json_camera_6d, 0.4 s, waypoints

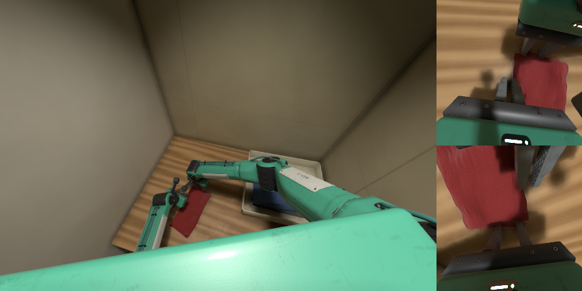R -104 237 949, 2 60 80, -87 -38 31, 33. L -188 277 914, 25 16 95, 88 38 -30, 11. Base. Head -9 52. Camera 906, 0 -62 -79
{"right": {"position": [-0.104, 0.237, 0.949], "rotation": [-0.492, 0.706, -0.509, -0.870, -0.383, 0.310], "gripper": 0.033}, "left": {"position": [-0.188, 0.277, 0.914], "rotation": [0.413, -0.910, 0.047, 0.875, 0.382, -0.297], "gripper": 0.011}, "base": [0.000, 0.000, 0.000], "head": [-0.151, 0.902]}

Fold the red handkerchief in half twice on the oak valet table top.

{"right": {"position": [-0.099, 0.241, 0.950], "rotation": [-0.492, 0.708, -0.507, -0.870, -0.383, 0.310], "gripper": 0.027}, "left": {"position": [-0.188, 0.278, 0.915], "rotation": [0.414, -0.909, 0.050, 0.875, 0.383, -0.295], "gripper": 0.011}, "base": [0.000, 0.000, 0.000], "head": [-0.149, 0.905]}
